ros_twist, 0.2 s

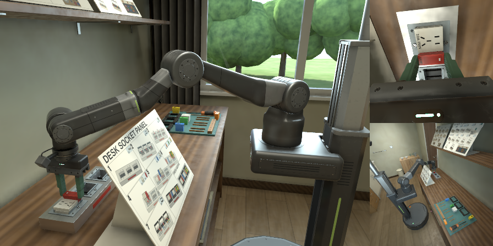R 703 403 76, 0 0 -100, 100 0 0, 49. Base. Camera 216 1039 541, 20 -93 -32, -98 -21 0

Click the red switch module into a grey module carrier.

twist: {linear: {x: 0.003, y: -0.006, z: -0.030}, angular: {x: 0.00, y: 0.00, z: 0.00}}
gripper: {position: 0.039}
cmd_vel: {linear: {x: 0.000, y: 0.000}, angular: {z: 0.00}}
